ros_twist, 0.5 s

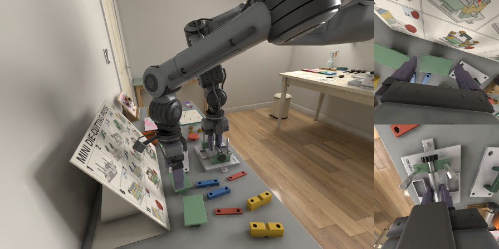R 383 0 48, 0 0 -100, 100 0 0, 21. L 572 136 72, 0 0 -100, 13 -99 0, 94. Base. Camera 606 572 439, -18 -89 -42, -97 23 -7

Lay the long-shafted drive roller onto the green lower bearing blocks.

right_twist: {linear: {x: 0.000, y: 0.000, z: 0.000}, angular: {x: 0.00, y: 0.00, z: 0.00}}
right_gripper: {position: 0.010}
left_twist: {linear: {x: -0.002, y: 0.000, z: -0.055}, angular: {x: 0.00, y: 0.00, z: 0.00}}
left_gripper: {position: 0.094}
cmd_vel: {linear: {x: 0.000, y: 0.000}, angular: {z: 0.000}}
